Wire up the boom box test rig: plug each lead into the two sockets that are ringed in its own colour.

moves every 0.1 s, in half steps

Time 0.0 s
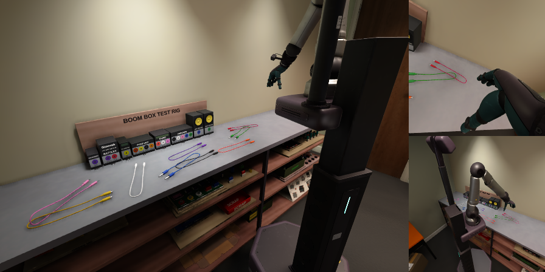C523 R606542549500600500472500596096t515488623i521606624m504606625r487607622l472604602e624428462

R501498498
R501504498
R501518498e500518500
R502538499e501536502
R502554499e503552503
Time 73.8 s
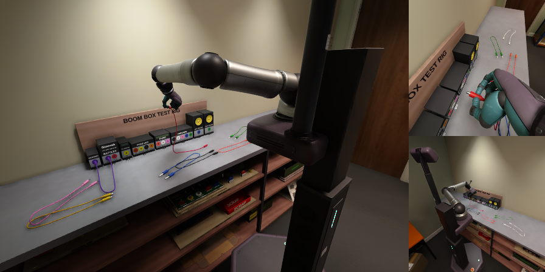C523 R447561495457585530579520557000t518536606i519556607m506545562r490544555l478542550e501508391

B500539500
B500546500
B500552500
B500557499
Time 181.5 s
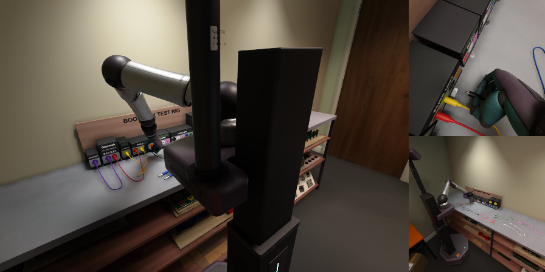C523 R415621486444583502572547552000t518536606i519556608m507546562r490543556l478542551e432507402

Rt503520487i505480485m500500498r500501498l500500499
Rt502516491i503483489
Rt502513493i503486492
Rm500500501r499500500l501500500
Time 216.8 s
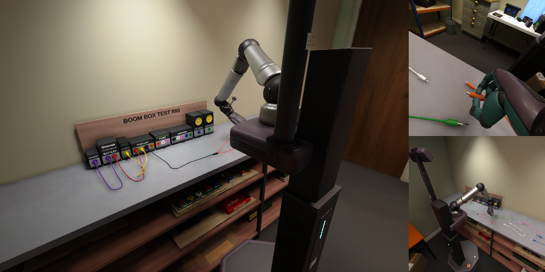C523 R553605531522593529574503433000t518535606i519556608m507546561r490543555l478542550e551491489

R409376469510440501500t502515492i503486491m500500501r500501501
R403384468510440503500l500500501
R395392467509440505500
R387402467509440505500
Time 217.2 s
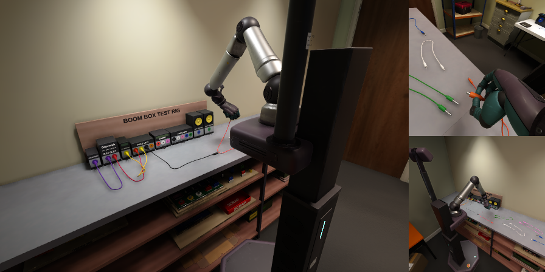C523 R536585526508591540593508463000t518536606i519556608m507546562r490544556l477542551e546472475

R378412467509438505500t502514493i503487492l501500500
R372424468509438506500
R368434468507438506500i503487492
R363446469506440508500
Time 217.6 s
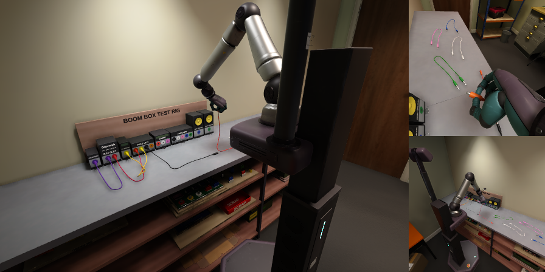C523 R513573521490589544599512499000t518535606i519556608m507546562r490544556l478542551e543462464

R359454468506440508500
R357462468506442510500
R356466467504442509500
R356476465501444511500
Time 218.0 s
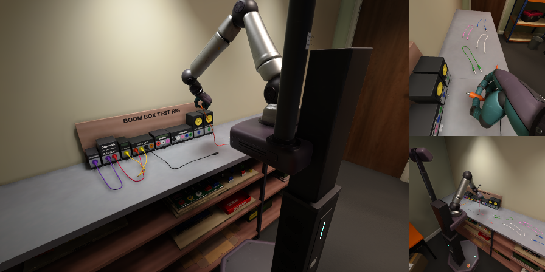C523 R488566516471587540593516532000t518535606i519556608m507546562r490544556l478542551e539460459

R357488463499448510500
R363514455495456511500t502515491i503486491
R373542449491464512500
R389572443486476513500
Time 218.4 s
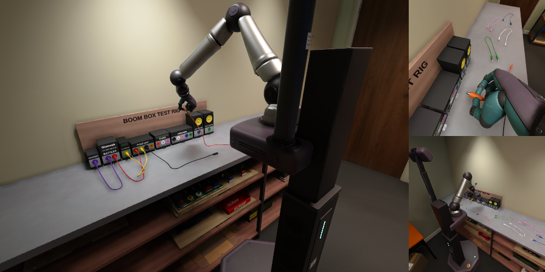C523 R464569508457586528581523554000t518535606i519556608m507546562r490544556l478542551e532463460

R404594441484486512500t502518489i503483488
R415608438480492511500t503521487i504481486
R420616437480494511500t503523485i505479484
R422616437478496511500t504525482i505477481
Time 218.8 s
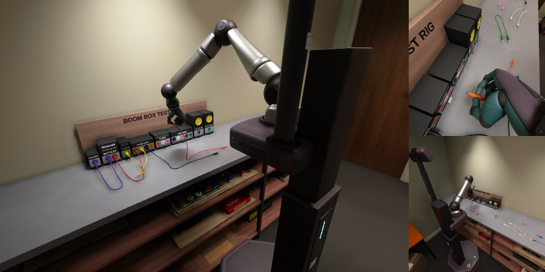C523 R448588497451585516576534555000t518536606i519556608m507546562r490544556l478542551e521475465

R422616437480496511500t504528479i506475478
R424614442481496509500
R426612451483494510500t504527480
R431604471486496507500
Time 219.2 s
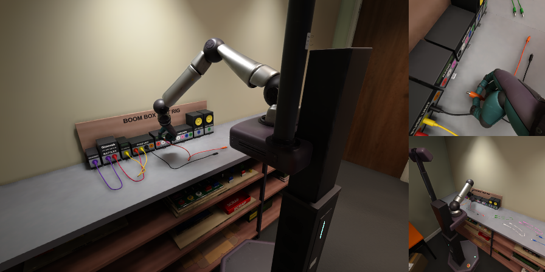C523 R435607488446584505573544552000t518537606i519556608m507546562r490544556l478542551e510491469

R437592495490498506500
R449576511
R464556519
R477536517
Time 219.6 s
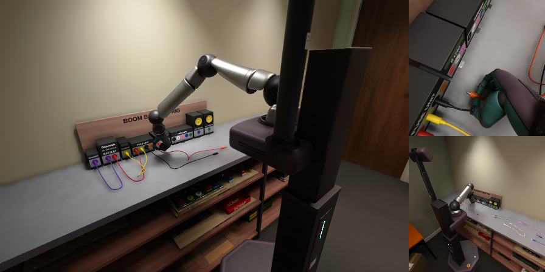C523 R426620489445583502572547551000t518537606i519556608m507546562r490544556l478542551e503506469

Rt504525482i506475480
Rt503522485i505478483m500500499r500500499l500500499
Rt502518489i504482487m500500498r499501498l500501499
Rt502514492i503485490
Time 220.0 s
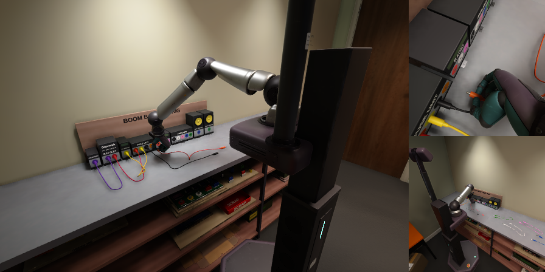C523 R425622490445583502572547551000t518536606i519556608m507546561r490544555l478543550e502509469

Rt502513493i503486491r500500499
Rm500500501r500499500l500499501
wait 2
R504496501
hold
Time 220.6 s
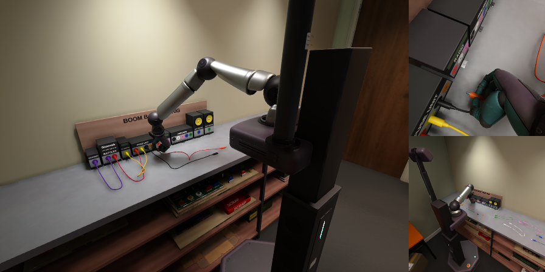C523 R425621490444583503572547551000t518536606i519556608m507546562r490543555l477542550e502509469

hold
R494498509
R485496517498500499500
R477496523
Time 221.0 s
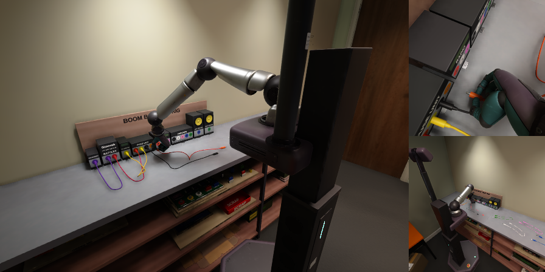C523 R424621491445583502572547551000t518536606i519556608m507546562r490543555l477542550e502510470

R477496525
R477496525
R477496523498500499500
R486496515
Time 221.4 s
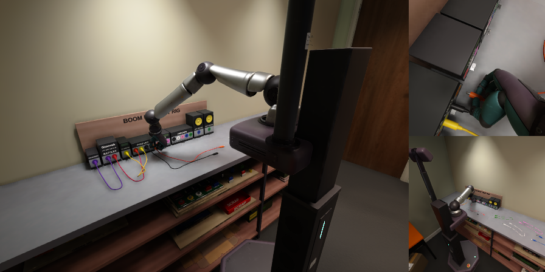C523 R419621495445584501572547551000t518536606i519556608m507546562r490543555l477542550e501515470

R494496509
hold
hold
hold
R499498502
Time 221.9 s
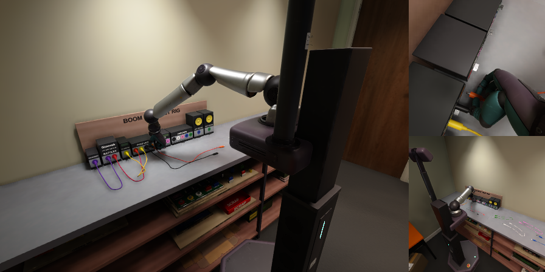C523 R418621497445584501572547550000t518536606i519556608m507546562r490543555l477542550e500516470

R497498503498500499500
R495498505
R495498505
R496498507
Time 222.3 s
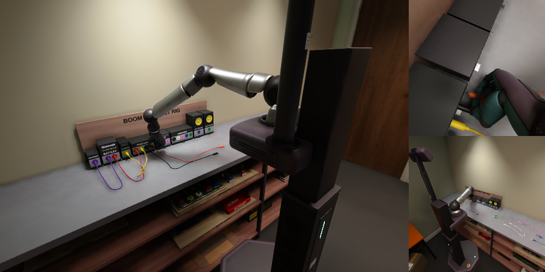C523 R417621497445584500573547550000t518536606i519556608m507546562r490543555l477542550e500517469

R496498507
R497496510499506498500
R497496510497510497500
R495494511495512497500t502515492i503485490m500499501r500500501
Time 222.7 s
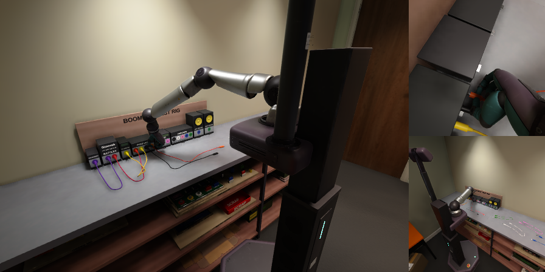C523 R416621498447585501575547547000t518536606i519556608m507546562r490543555l477542550e499519469

R495494511495512497500t503518490i504483488
R494494513495510497500t504520487i505481485
R494496515497508497500t505523485i505478483l501500500
R493496517498506499500t505525483i506476481
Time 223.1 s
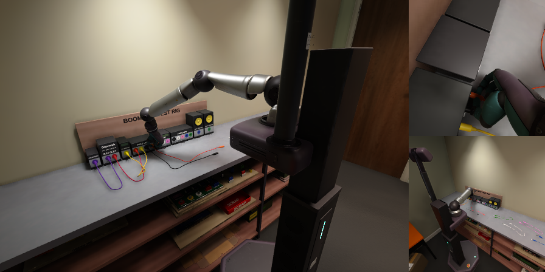C523 R416620499449586501578546542000t517536606i519556608m507545563r490543556l478542551e498523467

R492496521500506500500t506527480i507475478
R492494523
R492496523498504499500t505527480
R495494517
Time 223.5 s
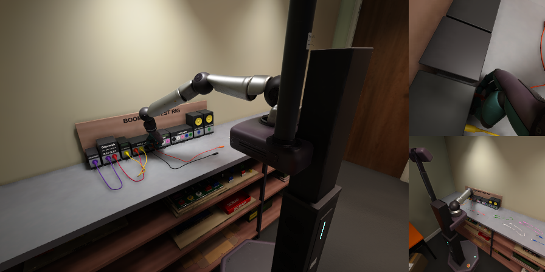C523 R415620500449586502579546539000t515537605i518557608m507545563r490543556l478542551e497525466

hold
R502496509505492503500
R506498502509484506500
R506500500509482506500
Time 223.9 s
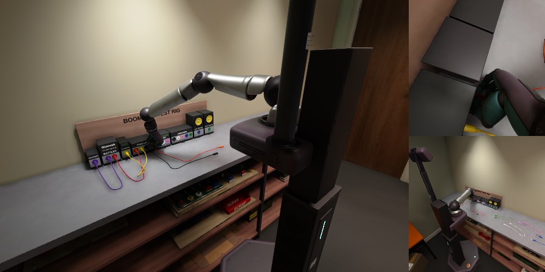C523 R415621500447585501577547544000t515537605i518557608m507545563r490543556l478542551e497524467

R507500498507486506500
R507500498503492503500
hold
hold
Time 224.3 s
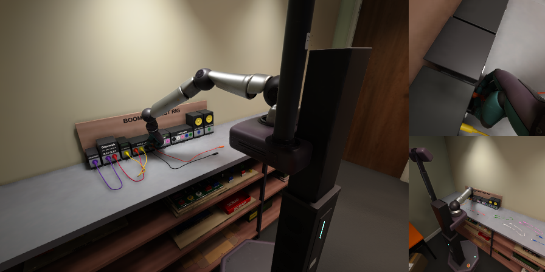C523 R415621500446584501574547549000t516537605i518557608m507545563r490543556l478542551e499521469

hold
Rt505520486i505479485
Rt502508496i502492496
Rt500499500i500501500
Rt499497500i499503500
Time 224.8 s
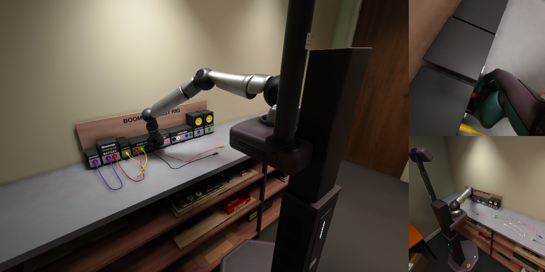C523 R415621500446584501574547549001t516535606i519558608m507545563r490543556l478542551e499521469

Rt500495501i499505500
Rt501493501i499508499m500499505r500498503l501498504
Rt501493500m500498507r500499503l500499503
Rt501498500i499503500m500499509r500498506l501498506
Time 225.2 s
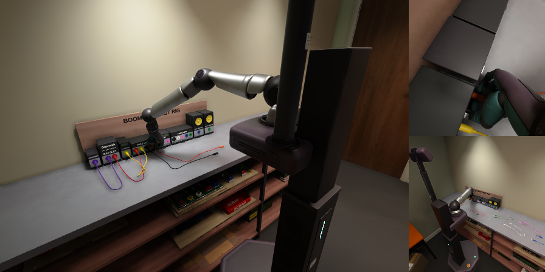C523 R415621500446584500574547549012t517528606i518565607m507543568r490542559l478541554e499521469

hold
Ri500499500m500501504l500500502
R504496501r500500502l500500502
R508488502m500500502r500500502
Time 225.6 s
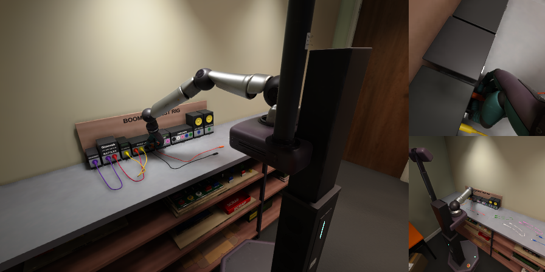C523 R415621500446584500574547549011t517529607i518565608m507544573r490541563l478540557e499521469

R514476502500502500500r500500502
R531456494502508499500r500500502l501500501
R548438484503520495500l501500501e516428500
R577426469505542489500e513410489
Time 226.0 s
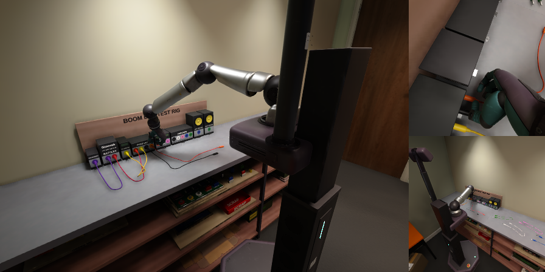C523 R420614499447585505577545544010t517529607i518565608m507543574r490541565l479539559e501514470

R598426460506560485500
R621440473507572481500
R635456491508576479500
R644472512504576478500
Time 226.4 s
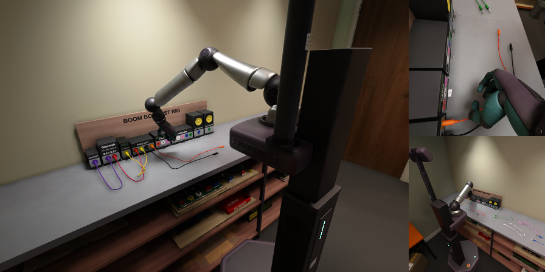C523 R440604496463589527593535511010t517529607i518565608m507543574r490541565l479539559e505500468

R646480519502576478500
R647488523500574477500
R647494523498574477500
R647502523496574478500
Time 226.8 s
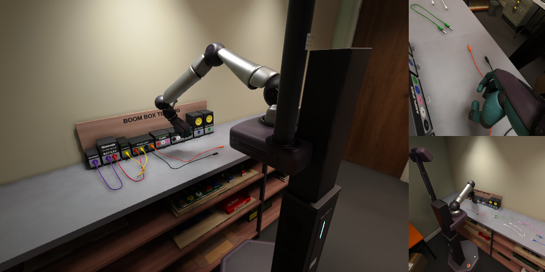C523 R466602500488592538593524471010t517529607i518565608m507543574r490541565l479539559e511495472

R647512523493574479500
R645522525491574481500
R643530524488574482500e555526548
R642534526486574484500e561530550
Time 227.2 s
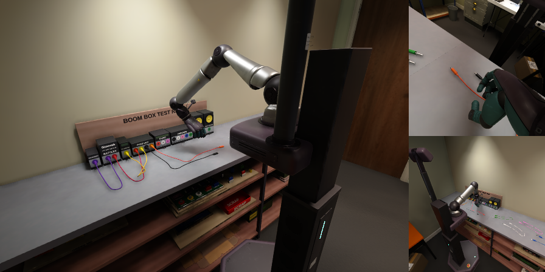C523 R491606504514594532574512433010t517529607i518565608m507543574r490541565l479539559e520497480

R640540525485572486500
R625552521487562488500
R599562516488550491500e569570552
R562564508491532494500e547572540
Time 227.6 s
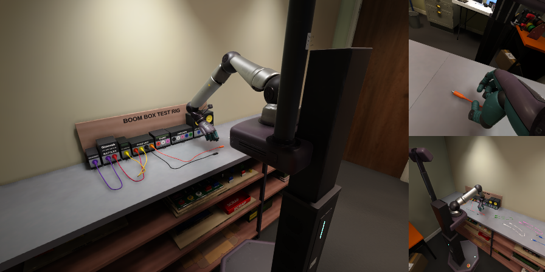C523 R511615507530594517546501411010t517529607i518565608m507543574r490541565l479539559e531504488

R532556504
R510534501
R502516499
hold
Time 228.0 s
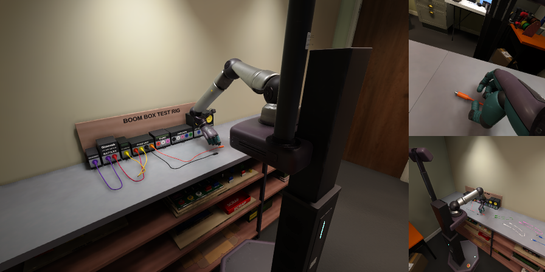C523 R513621508531594514543500409010t517529607i518565608m507543574r490541565l479539559e535512491

hold
R519510505
R536520514
R543530516
R534534513
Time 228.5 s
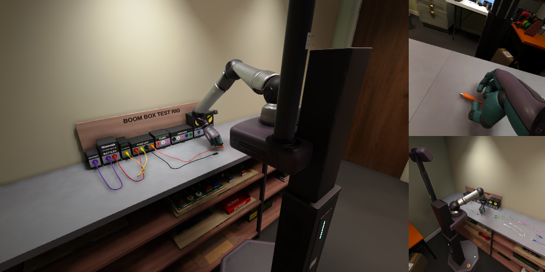C523 R517624509531594514543500410010t517529607i518565608m507543574r490541565l479539559e537513492

R521536508
R510532503
R504522499
hold
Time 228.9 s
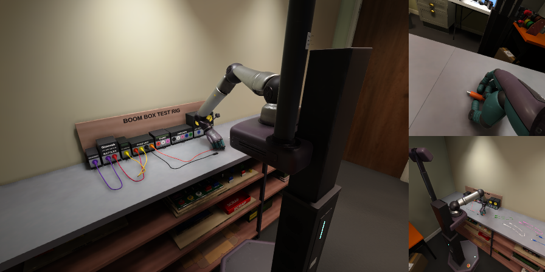C523 R520629511531594514543500410010t517529606i518565608m507543574r490541565l479539559e537517493

hold
hold
Rt500505500i500495500
hold
hold
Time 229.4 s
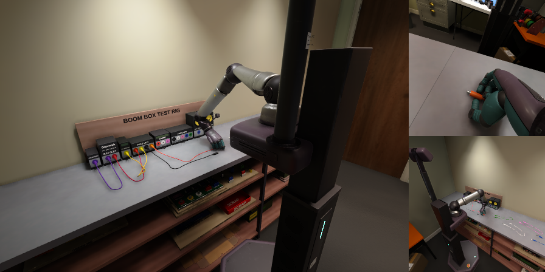C523 R520630511531594515543500410005t518532606i518561607m507543574r490541565l479539559e537517493

Ri501496501
Ri501496501
Rt500497501i501496501
Rt500499500i500500499
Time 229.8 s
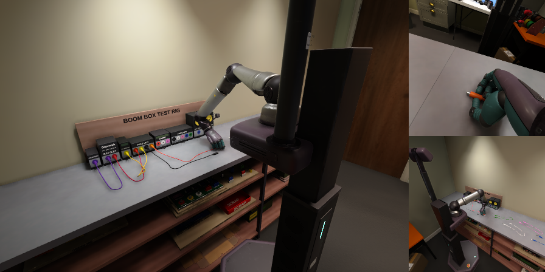C523 R520630510531594514543500410002t518534606i519558608m507543574r490541565l479539559e537518493

Rt500502499i500498499m500500498r500500499l500500499
Rt500505498i500497498m500500497r500500497l500500497
Ri500496498m500500497
Rt500505498i500495498m500500497r500500497
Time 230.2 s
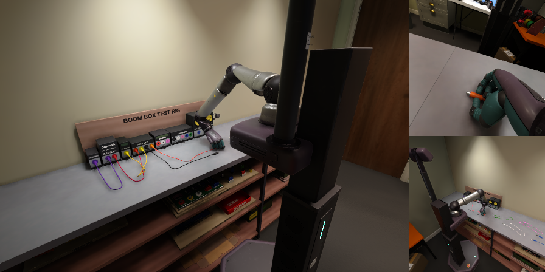C523 R520630510531594514543500410001t518535605i519557607m507543572r490541563l479539557e537518493

Rm500500497r500500497l501501498
Rm500500497l501501498
Rm500500497r500500497l501501498
Ri501495499m500500497l500500498
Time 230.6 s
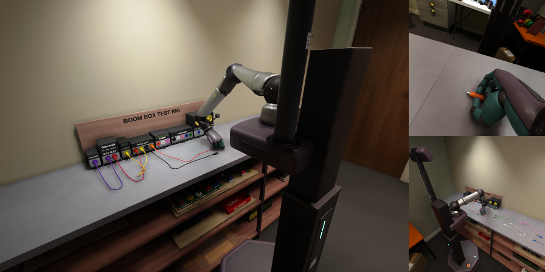C523 R520630510531594514543500410000t518535605i519557607m507543568r490541560l479540554e537518493

Rm500500497r500501497l500500498
R501500498t501508497i502492497m500500497
R500492500t502517491i503485491m500501499l500501499
R502480501t504525483i505477483m500501499r500501500
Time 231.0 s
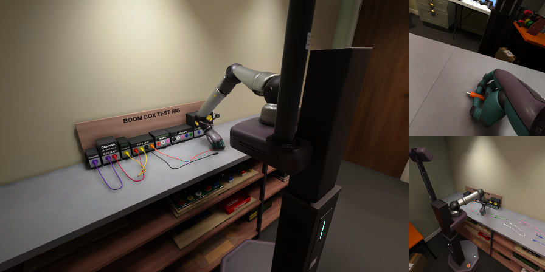C523 R520630510531594514543500410000t518536605i520556607m507544565r490542557l479541552e537518493

R501460498502498501500m500501499r500501499l500501499
R495440497502492501500t503522486i504479486m500501498r500501498l500501498
R475416491505478503500t502518490i504483490m500500497
R454398487509462506500t502514493i503487492m500501497r499501498l500501498
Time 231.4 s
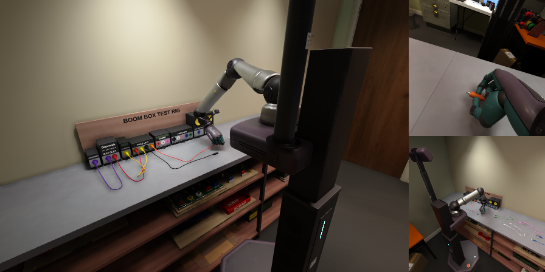C523 R519621510530594517547501412000t518536606i519556608m507545563r490543556l478542551e538510492

R434386484512446509500t502513492m500501499l500500499
R422382481514438510500i503487492
R410390482513432512500
R399400481513430514500
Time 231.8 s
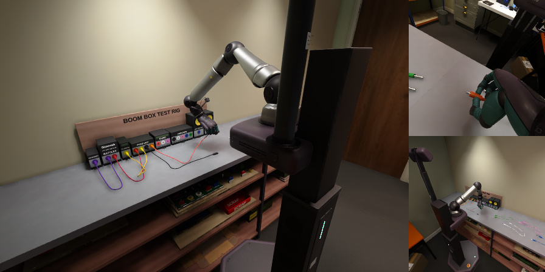C523 R506602508516594532573511432000t518536606i519556608m507546562r490543555l478542550e534492484

R389418482512430516500
R378432484510430517500
R372448484507432519500
R368462483505432518500
